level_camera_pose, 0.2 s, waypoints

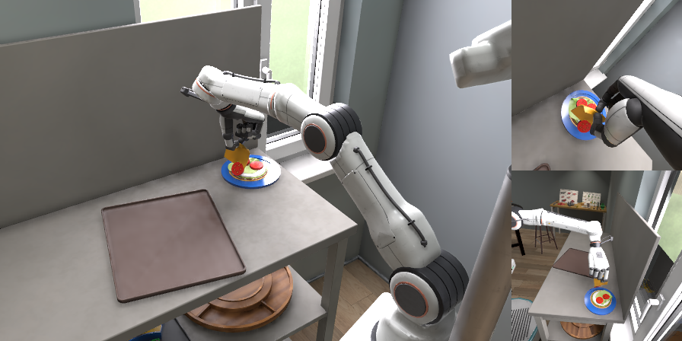R -39 784 1346, 0 100 0, 59 0 80, 0, tips 24 62 153, 25 85 156, 9 64 89, -15 61 79, -31 59 72. Camera 907, 1 54 84, 100 -2 0
R490696586500600500559500580000t500500500i500500500m500500500r500500500l500500500

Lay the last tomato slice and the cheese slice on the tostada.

R491697590500600500559500580000t501503499i500497499l501500500
